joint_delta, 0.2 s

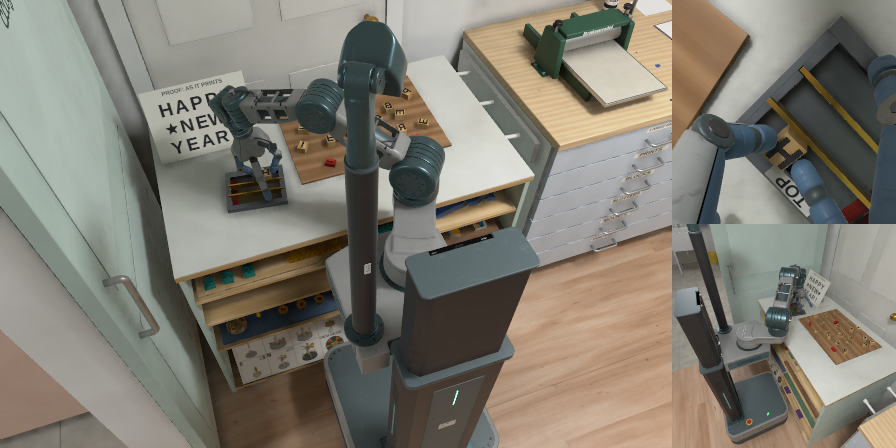R joints 23 -76 53 61 25 76 -53, 531 263 37, -3 -22 -98, 13 97 -22, 24, tips 0 -21 157, 98 0 155, 0 22 157, -102 0 154. Torso joints 584. Base. Camera -624 350 1206, 60 -15 -78, -30 -95 -5

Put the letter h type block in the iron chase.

R430554482549610499415503t500498500i507500497m500501500r494500496 B500500500
